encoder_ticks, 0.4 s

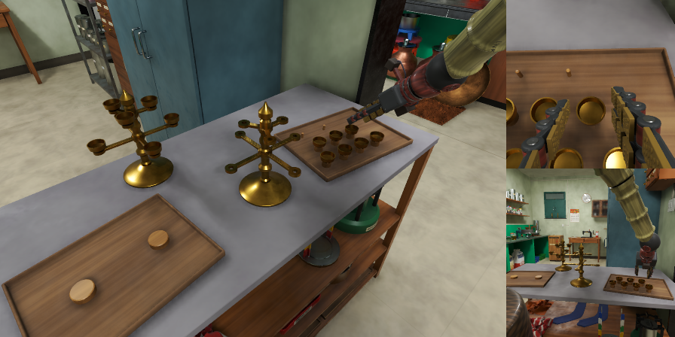R joints 50 34 47 58 80 27 70, 651 -537 892, 68 -12 -72, -17 -99 0, 48. Torso joints 261. Camera 260 232 1348, 59 -51 -63, -67 -74 -2
2611,2431,2579,2706,2958,2352,2848,48,261

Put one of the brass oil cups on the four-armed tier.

2606,2461,2585,2677,2975,2347,2832,48,261
